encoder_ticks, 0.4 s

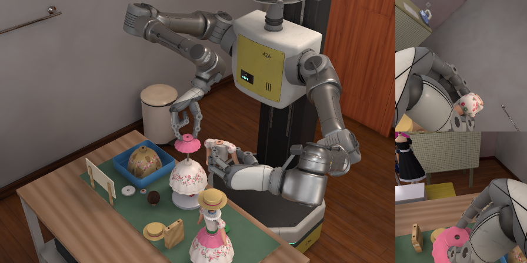R joints 107 34 -76 102 -119 84 -43, 601 109 273, 30 48 -82, 85 -52 1, 16, tips 15 29 134, 17 74 135, 7 49 67, -12 46 60. L joints 64 57 -4 55 126 -85 34, 724 363 424, -30 -95 -7, -96 30 -1, 24, tips 15 -28 134, 26 -68 135, 7 -70 135, -11 -47 60. Torso joints 521. Base. Camera 1463 1016 1239, -56 -56 -61, -70 71 -1
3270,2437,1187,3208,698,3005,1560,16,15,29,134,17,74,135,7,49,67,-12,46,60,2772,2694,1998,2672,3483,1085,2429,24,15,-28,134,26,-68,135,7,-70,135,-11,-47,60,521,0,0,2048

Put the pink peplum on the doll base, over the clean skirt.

3250,2427,1171,3220,671,2999,1583,0,18,50,128,20,53,129,7,48,68,-11,46,60,2772,2694,1998,2671,3483,1085,2429,9,8,-46,129,25,-64,134,7,-58,130,-11,-46,60,521,0,0,2048
